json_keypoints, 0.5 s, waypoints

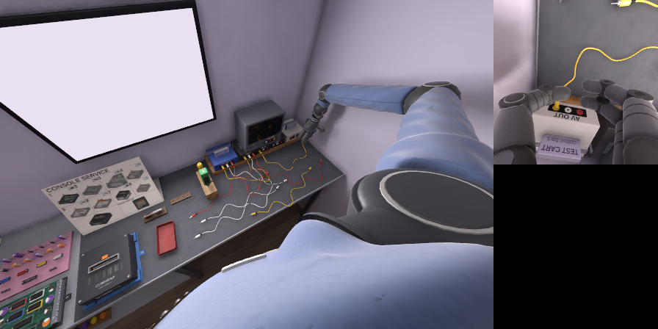R 679 -820 115, 9 1 -100, -17 99 -1, 16, tips 0 -20 159, 15 19 160, -15 18 160. Base. Head -29 52. Camera 122 -48 926, 54 -29 -79, -48 -88 0
{"arm": {"points": [668.6, -820.6, 234.1, 682.4, -837.7, 114.8, 676.4, -802.2, 114.4], "thumb": [0.0, -19.9, 158.7], "index": [15.2, 18.9, 160.0], "middle": [-15.2, 18.3, 160.1]}, "base": [0.0, 0.0, 0.000], "head": [-0.499, 0.901]}

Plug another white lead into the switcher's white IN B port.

{"arm": {"points": [619.8, -652.7, 230.8, 637.4, -663.3, 111.2, 621.5, -631.0, 111.5], "thumb": [0.0, -19.8, 158.7], "index": [15.2, 18.9, 160.1], "middle": [-15.2, 18.4, 160.7]}, "base": [0.1, 0.0, 0.000], "head": [-0.501, 0.900]}
